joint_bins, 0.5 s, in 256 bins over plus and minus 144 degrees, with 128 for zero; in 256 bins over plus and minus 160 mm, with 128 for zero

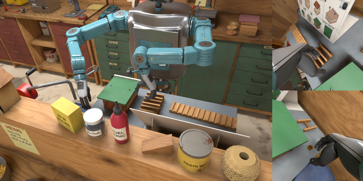R joints 82 54 -81 96 71 -55 27, 564 -240 64, -9 7 -99, 94 34 -7, 38, tips 15 20 125, 24 74 125, 7 73 126. L joints 101 17 -93 96 90 -98 167, 464 37 119, -1 -45 -89, -3 -89 46, 49, tips 15 -15 124, 24 -78 125, 6 -79 125. Torso joints 295. Base. Camera 1220 353 835, -69 -32 -64, -37 93 -6

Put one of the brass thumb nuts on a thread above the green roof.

127 122 128 121 133 132 108 101 128 128 128 128 128 128 128 128 128 128 129 128 129 128 128 128 129 128 128 128 128 128 128 128 128 128 128 128 128 128
